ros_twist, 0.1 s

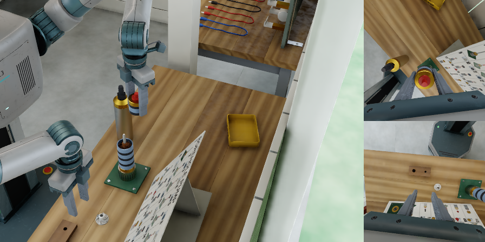R 541 -245 178, 0 0 -100, -5 100 0, 46. L 530 93 269, 0 -1 -100, 92 -40 0, 52. Base. Camera 1119 -796 1221, -32 65 -69, 89 46 2

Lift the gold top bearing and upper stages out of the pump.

right_twist: {linear: {x: -0.001, y: 0.127, z: -0.167}, angular: {x: -0.01, y: -0.02, z: 0.08}}
right_gripper: {position: 0.046}
left_twist: {linear: {x: 0.020, y: 0.186, z: -0.117}, angular: {x: 0.00, y: 0.00, z: 0.00}}
left_gripper: {position: 0.041}
cmd_vel: {linear: {x: 0.000, y: 0.000}, angular: {z: 0.00}}
